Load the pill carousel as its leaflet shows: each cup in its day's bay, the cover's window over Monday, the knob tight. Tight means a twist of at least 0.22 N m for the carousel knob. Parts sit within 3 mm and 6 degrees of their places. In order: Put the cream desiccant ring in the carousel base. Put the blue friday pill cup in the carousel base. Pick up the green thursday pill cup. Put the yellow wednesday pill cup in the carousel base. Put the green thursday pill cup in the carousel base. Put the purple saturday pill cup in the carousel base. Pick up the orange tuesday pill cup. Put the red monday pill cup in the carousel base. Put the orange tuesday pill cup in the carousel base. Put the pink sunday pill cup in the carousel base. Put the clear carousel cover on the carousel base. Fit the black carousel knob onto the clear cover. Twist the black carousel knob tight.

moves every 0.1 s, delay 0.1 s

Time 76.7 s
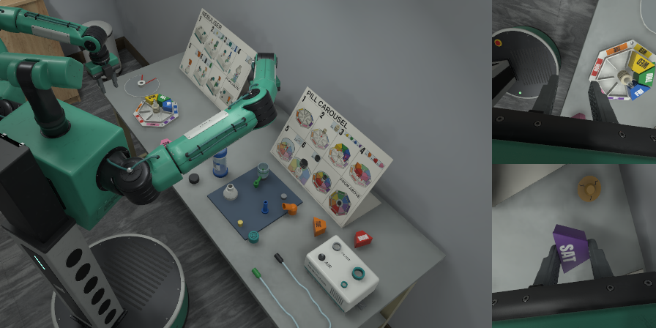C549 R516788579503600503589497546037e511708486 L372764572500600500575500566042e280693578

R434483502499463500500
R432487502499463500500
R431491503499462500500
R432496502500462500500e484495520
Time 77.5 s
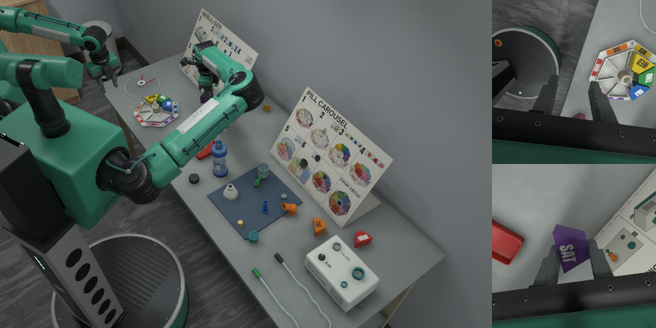C549 R459782581501600502499498600037e498703500 L372764572500600500575500566042e280693578

R433511502500463500500
R434515501499463500500
R437517501499464500500
R447515501500470500500
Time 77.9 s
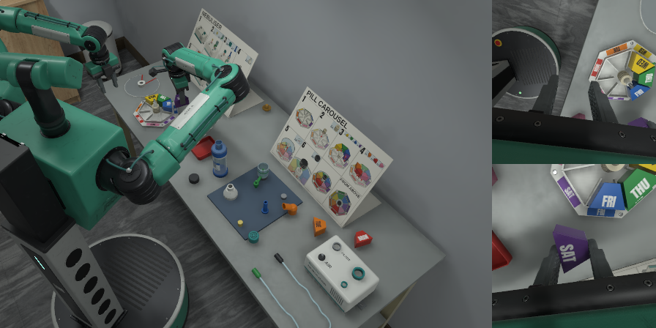C549 R431787581500600500447500585037e486708513 L372764572500600500575500566042e280693578

R460512500500477500500
R478506499500487501500
R493501499
hold
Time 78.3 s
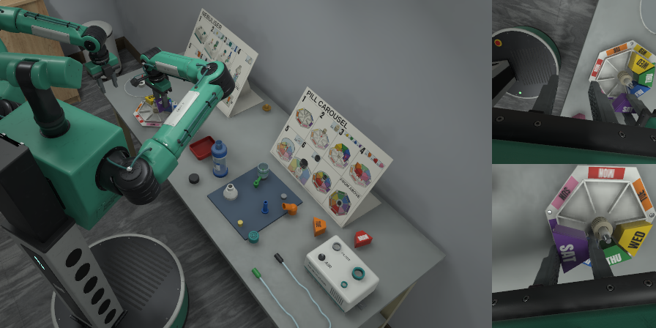C549 R417792582500600500425500567037e479711518 L372764572500600500575500566042e281693578

hold
hold
hold
hold
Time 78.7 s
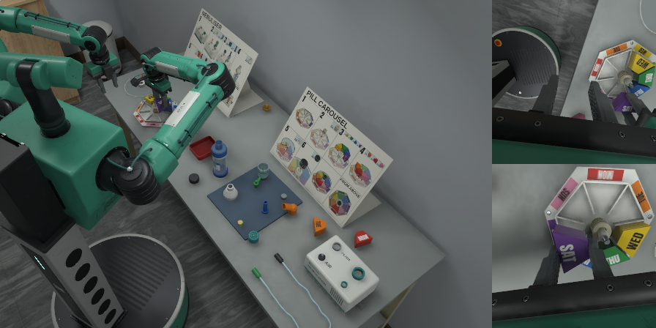C549 R417792582500600500426500567037e480711518 L372764572500600500575500566042e280693578

R501499498
hold
hold
hold
R502503499
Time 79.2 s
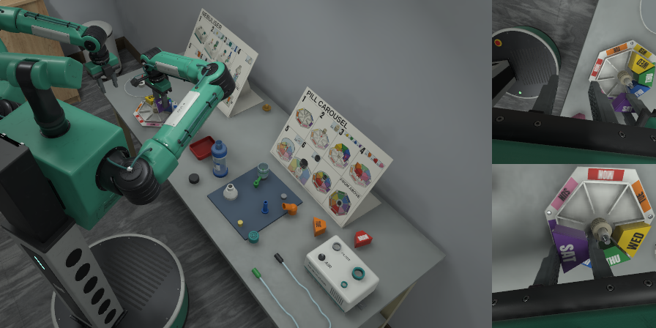C549 R417792582500600500426500567037e480711517 L372764572500600500575500566042e280693578

R503509499500500501500
R503517498e501508501
R501521498
R500519499
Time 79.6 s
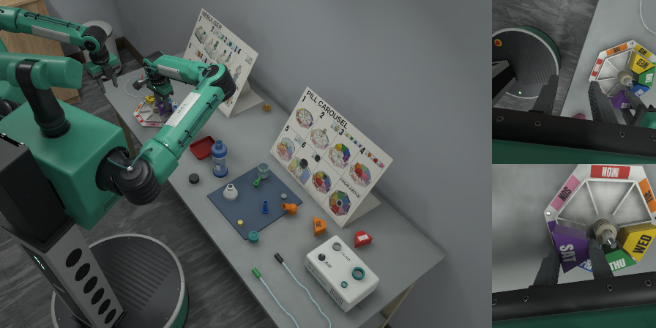C549 R418798582499600499426500567037e480714518 L372764572500600500575500566042e280693578

R500514499
R501509499
R501507499
R500505499
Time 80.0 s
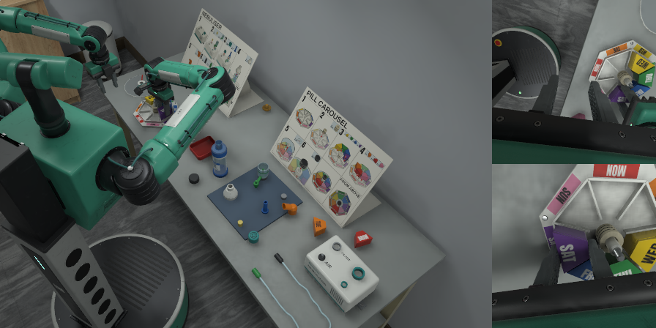C549 R418803582499600499426500567037e480717519 L372764572500600500575500566042e280693578

R500503499
hold
hold
R500499499
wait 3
R501499498500500500510
